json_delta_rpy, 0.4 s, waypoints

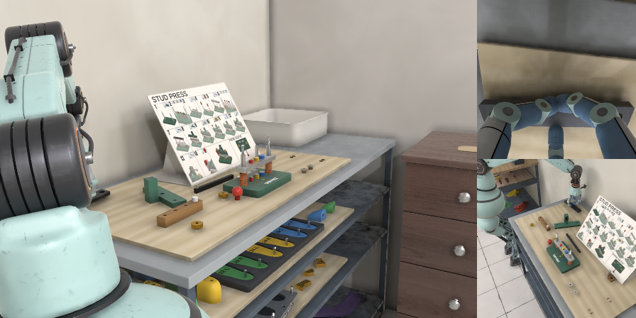R 480 -444 40, 0 0 -100, -40 -92 0, 15, tips 0 -5 144, 5 3 146, -31 17 146. Base. Camera -546 329 441, 54 -81 -25, -84 -55 -3

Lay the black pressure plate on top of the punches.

{"arm": {"position": {"x": 0.0, "y": 0.0, "z": 5.0}, "grip": 0.23, "thumb": {"thumb_x": 0.0, "thumb_y": 29.5, "thumb_z": -23.7}, "index": {"index_x": -37.2, "index_y": -20.8, "index_z": -41.8}, "middle": {"middle_x": 40.9, "middle_y": -23.0, "middle_z": -26.2}}}
